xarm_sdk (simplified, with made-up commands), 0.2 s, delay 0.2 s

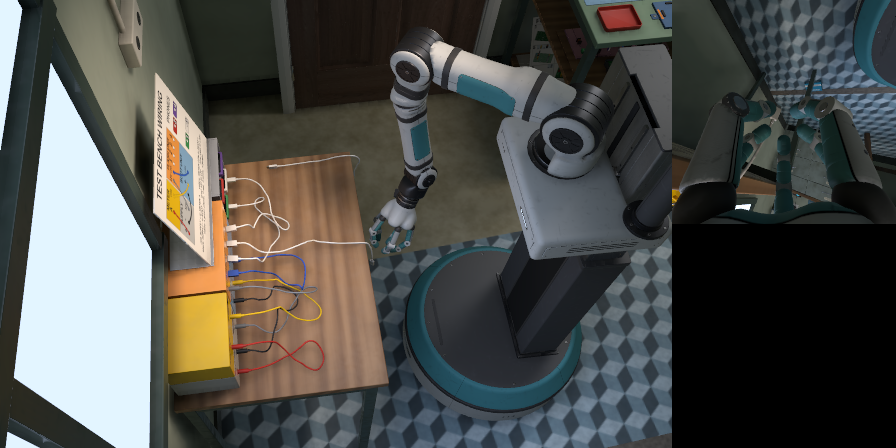R 401 -88 693, 39 37 -85, -46 87 17, 37, tips 0 -29 146, 24 -8 146, 15 20 146, -15 20 146, -24 -8 146. Base. Camera 626 781 2360, -5 -49 -87, -99 11 0
arm.set_servo_cartesian([400.9, -88.4, 692.9, 168.9, 30.5, -157.9])
arm.set_gripper_position(198)
arm.move_thumb(0.0, -29.0, 145.9)
arm.move_index(24.2, -7.8, 145.7)
arm.move_middle(15.0, 20.1, 146.0)
arm.move_ring(-14.8, 20.2, 146.0)
arm.move_little(-23.9, -7.8, 145.8)
base.move(0.0, 0.0, 0.0)

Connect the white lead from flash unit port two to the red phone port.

arm.set_servo_cartesian([401.7, -87.5, 692.2, 168.9, 30.4, -157.9])
arm.set_gripper_position(209)
arm.move_thumb(0.0, -27.6, 146.9)
arm.move_index(26.2, -8.3, 146.1)
arm.move_middle(16.6, 22.8, 146.6)
arm.move_ring(-16.4, 22.5, 146.6)
arm.move_little(-25.8, -8.8, 146.3)
base.move(0.1, 0.0, 0.0)
